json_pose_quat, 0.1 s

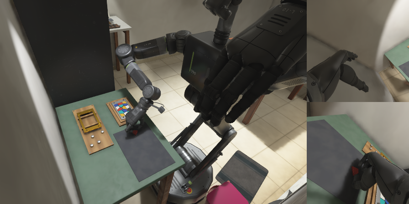R 407 -36 15, 3 1 -100, 99 13 3, 17, tips 17 24 106, 17 69 108, 7 44 73, -10 40 65, -21 39 59. L 456 401 578, 0 0 -100, -100 0 0, 96, tips 15 12 123, 21 -106 124, 4 -106 125, -13 -107 122, -28 -104 102. Base. Camera 689 528 756, -43 -63 -65, -85 52 6
{"right": {"position": [0.407, -0.036, 0.015], "rotation": [0.008, 0.661, 0.751, 0.011], "gripper": 0.017, "thumb": [0.017, 0.024, 0.106], "index": [0.017, 0.069, 0.108], "middle": [0.007, 0.044, 0.073], "ring": [-0.010, 0.040, 0.065], "little": [-0.021, 0.039, 0.059]}, "left": {"position": [0.456, 0.401, 0.578], "rotation": [0.001, 0.707, -0.707, 0.000], "gripper": 0.096, "thumb": [0.015, 0.012, 0.123], "index": [0.021, -0.106, 0.124], "middle": [0.004, -0.106, 0.125], "ring": [-0.013, -0.107, 0.122], "little": [-0.028, -0.104, 0.102]}, "base": [0.000, 0.000, 0.000]}

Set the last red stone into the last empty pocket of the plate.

{"right": {"position": [0.407, -0.036, 0.016], "rotation": [0.010, 0.770, 0.638, 0.009], "gripper": 0.015, "thumb": [0.017, 0.027, 0.105], "index": [0.017, 0.066, 0.107], "middle": [0.007, 0.044, 0.072], "ring": [-0.010, 0.040, 0.064], "little": [-0.021, 0.040, 0.058]}, "left": {"position": [0.456, 0.401, 0.577]}}
